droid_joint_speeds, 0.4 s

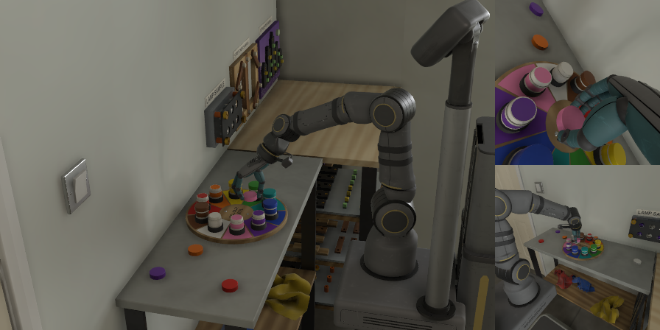R joints -9 -3 -30 119 35 39 -64, 449 -66 84, 0 0 -100, 94 34 0, 32, tips 12 17 104, 18 61 105, 3 62 105. Torso joints 448. Base. Camera -4 1459 952, 26 -86 -44, -96 -27 -4

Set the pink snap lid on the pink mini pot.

[-0.18, 0.07, 0.23, 0.00, -0.05, -0.16, 0.23, 0.79, -0.002, -0.013, 0.008, 0.001, 0.006, 0.004, 0.000, 0.002, 0.002, 0.000, 0.000, 0.000, 0.000]
